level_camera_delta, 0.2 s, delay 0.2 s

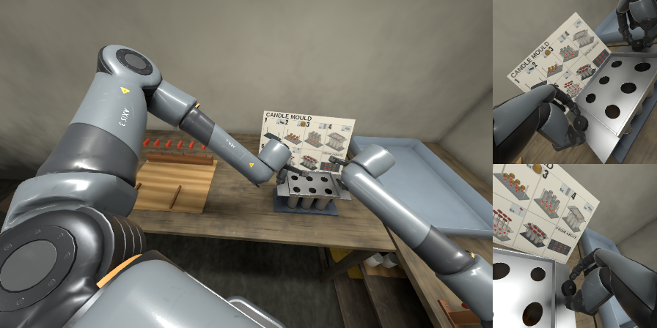R 381 491 401, 2 100 -2, 59 0 81, 17, tips 14 23 123, 25 67 125, 6 44 64, -13 41 58. L 136 491 422, 0 100 -2, -40 -1 -91, 17, tips 16 -23 124, 25 -68 125, 6 -45 65, -13 -41 58. Base. Head 27 45. Camera 647, 0 70 71, 100 0 0

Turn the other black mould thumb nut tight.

R500500501498410502502t502500500i500502500m500499507r500499506 L499499497501412501502t501501500i500498499m500500506r500501506 B500500500
